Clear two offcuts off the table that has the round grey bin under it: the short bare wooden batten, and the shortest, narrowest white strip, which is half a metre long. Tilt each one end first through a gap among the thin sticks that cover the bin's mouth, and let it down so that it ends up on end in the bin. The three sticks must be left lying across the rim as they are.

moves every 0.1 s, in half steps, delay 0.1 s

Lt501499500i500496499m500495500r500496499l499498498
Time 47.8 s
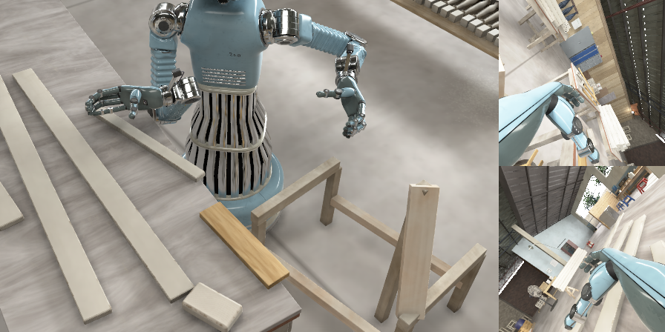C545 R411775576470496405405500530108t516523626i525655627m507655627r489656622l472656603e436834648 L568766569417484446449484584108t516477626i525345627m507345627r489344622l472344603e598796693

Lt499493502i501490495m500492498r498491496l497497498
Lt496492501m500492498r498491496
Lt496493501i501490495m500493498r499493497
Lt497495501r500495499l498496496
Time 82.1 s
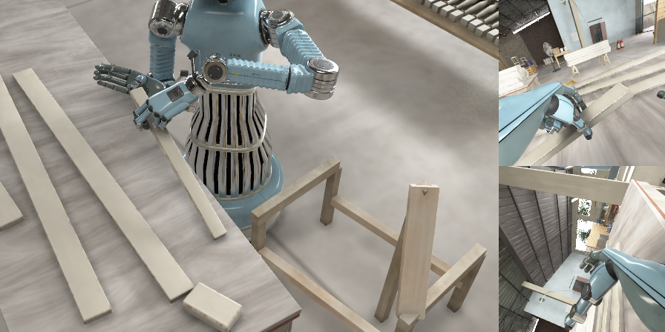C545 R406780620451453426418495557108t516523626i525655627m507655627r489656622l472656603e430835690 L441776569479592533583499555038t516441628i526388627m506387627r490436558l478438551e557747581

L517408477529500522500e510494505
L517410473531498522500
L520416471531498520500
L520424471531500520500
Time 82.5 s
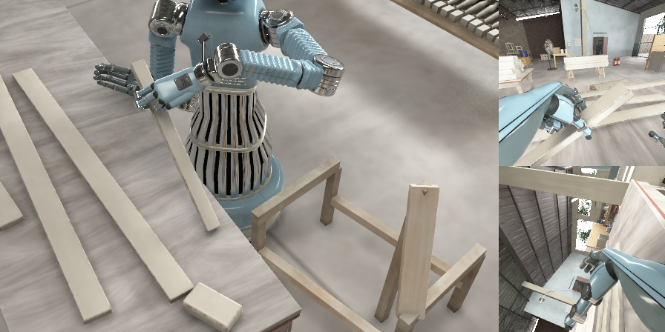C545 R406780620451453426418495557108t516523626i525655627m507655627r489656622l472656603e430835690 L444754565465578552583500555038t516441628i526388627m506387627r490436558l478438551e559746582

L522430469531500522500
L522436467529500522500
L524446463529500520500
L524454461531500520500
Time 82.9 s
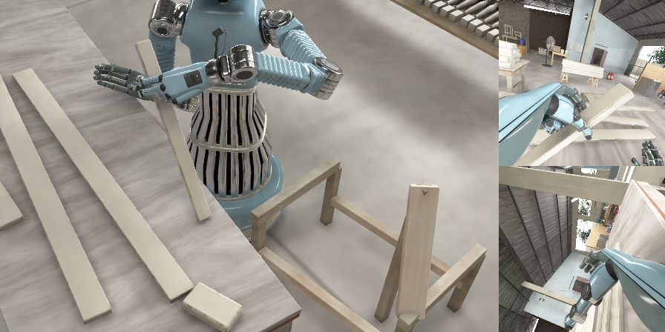C545 R406780620451453426418495557108t516523626i525655627m507655627r489656622l472656603e430835690 L448737558455557568583500555038t516441628i526388627m506387627r490436558l478438551e558748581

L526462461531500522500
L530468462529498522500
L538472470525496517500e512510503
L549474483521494511500
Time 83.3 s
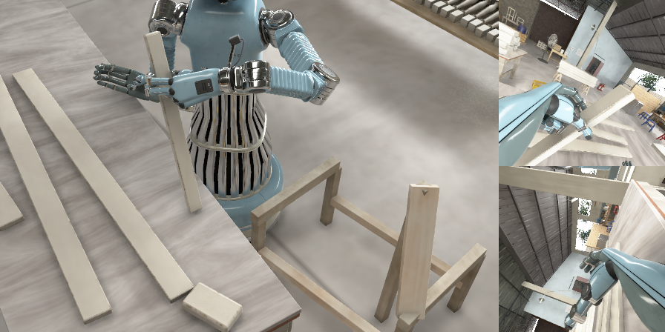C545 R406780620451453426418495557108t516523626i525655627m507655627r489656622l472656603e430835690 L455726549447529579583500556038t516441628i526388627m506387627r490436558l478438551e557752580

L568478506512488503500
L583486524504482496500
L586504533500476496500
L579522530496474498500e608506570
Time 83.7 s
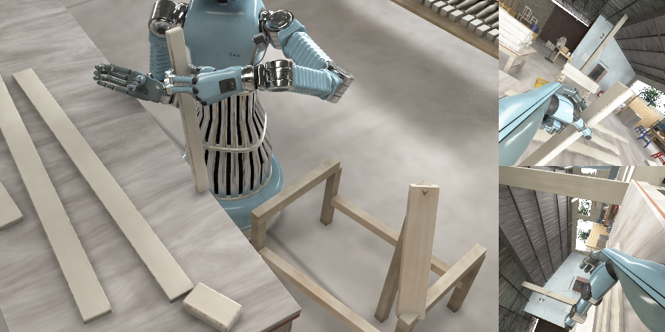C545 R406780620451453426418495557108t516523626i525655627m507655627r489656622l472656603e430835690 L468722550439522576578497563037t515441628i526388627m506387627r490436558l478438551e569752585

L553530523496480500500e579506558
L527526513498488502500
L508516504
L500504502500500500500
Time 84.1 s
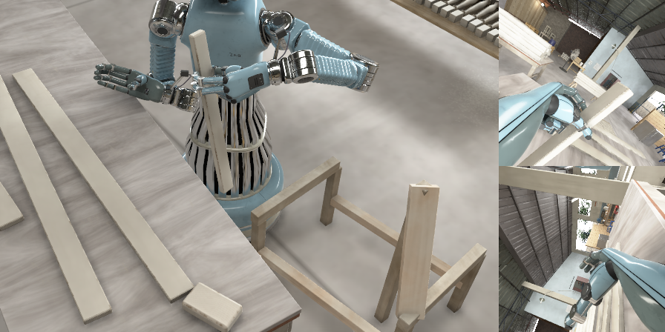C545 R406780620451453426418495557108t516523626i525655627m507655627r489656622l472656603e430835690 L480728554427523565566498575037t515441628i526388627m506387627r490436558l478438551e587754598

L500500500
hold
L502502500
L506512502498496500500
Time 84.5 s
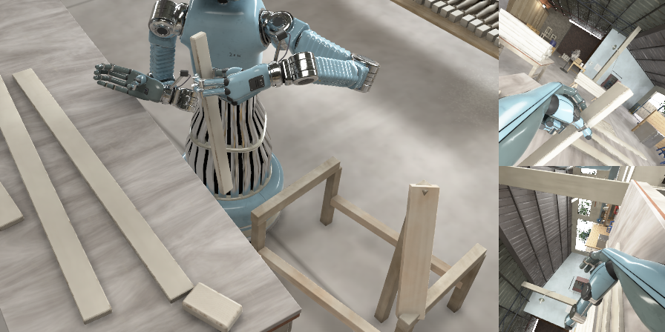C545 R406780620451453426418495557108t516523626i525655627m507655627r489656622l472656603e430835690 L480728554427523565566498575037t515441628i526388627m506387627r490436558l478438551e587755598

L514530501496492502500
L526558499492484506500
L534582500490478507500
L538596502487474509500
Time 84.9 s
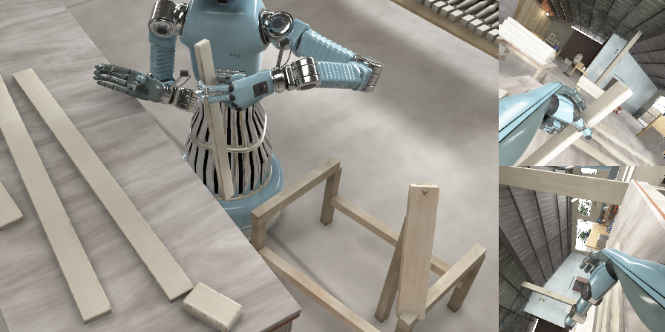C545 R406780620451453426418495557108t516523626i525655627m507655627r489656622l472656603e430835690 L484739553421524556559504581037t515441628i526388627m506387627r490436558l478438551e596761607

L536602500487472509500
L532604500487470509500
L528602499485468511500
L524600501485468511500
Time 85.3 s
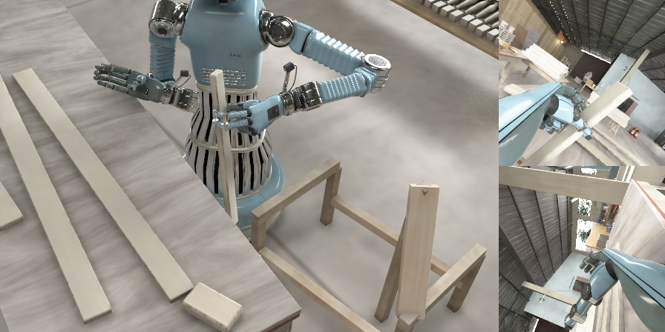C545 R406780620451453426418495557108t516523626i525655627m507655627r489656622l472656603e430835690 L491758552410522537541515590037t516441628i526388627m506387627r490436558l478438551e602769618

L520598501485468511500
L514594499485468511500e486594541
L508590498487470511500e470614544
L502590498487468511500e455620548
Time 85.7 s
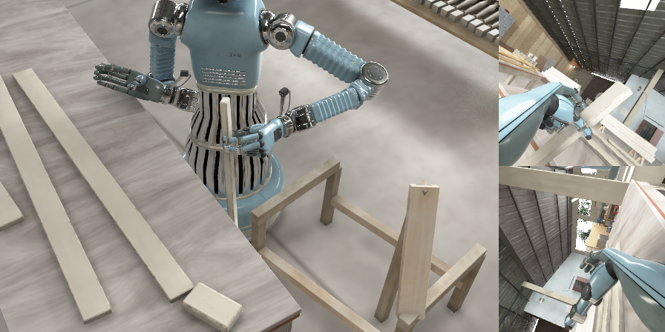C545 R406780620451453426418495557108t516523626i525655627m507655627r489656622l472656603e430835690 L495780551402516510515528595037t516441628i526388627m506387627r490436558l478438551e603786628

L498588500487468509500
L494584502490472507500
L490576503492476508500
L490556503496486504500
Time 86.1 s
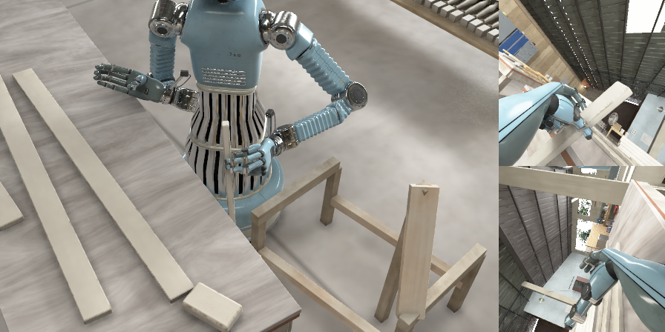C545 R406780620451453426418495557108t516523626i525655627m507655627r489656622l472656603e430835690 L495802549402508483487538592037t516441628i526388627m506387627r490436558l478438551e587816642

L494534504500494502500
L498514502
hold
L500498500
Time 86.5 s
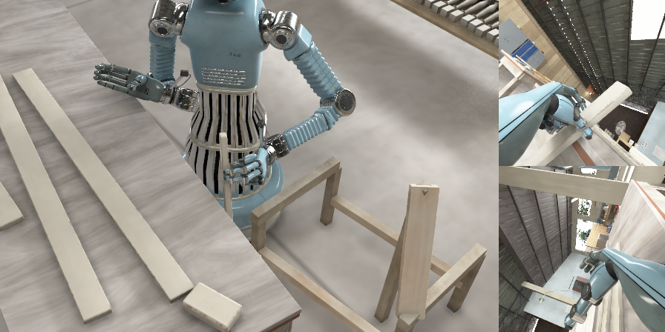C545 R406780620451453426418495557108t516523626i525655627m507655627r489656622l472656603e430835690 L494808550403506478482538591037t516441628i526388627m506388627r490436558l478438551e585818644

L500498500498500498500
hold
hold
L498506502500500502500
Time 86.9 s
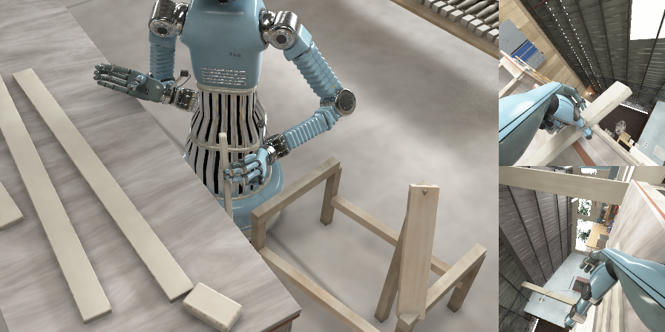C545 R406780620451453426418495557108t516523626i525655627m507655627r489656622l472656603e430835690 L494808550403506478482539590037t516441628i526388627m506388627r490436558l478438551e585818643

L496514504t499488499m500508498r500499499
L492520504500500502500
L488528503502500504500
L492534506500500504500
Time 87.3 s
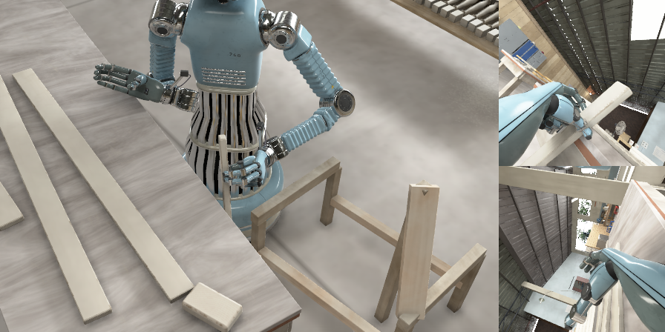C545 R406780620451453426418495557108t516523626i525655627m507655627r489656622l472656603e430835690 L493812550403505478481538591037t515441628i526388627m506387628r490436558l478438551e583820643

L496542506496500502500
L504550504492500500500
L508558502492502502500
L506566500
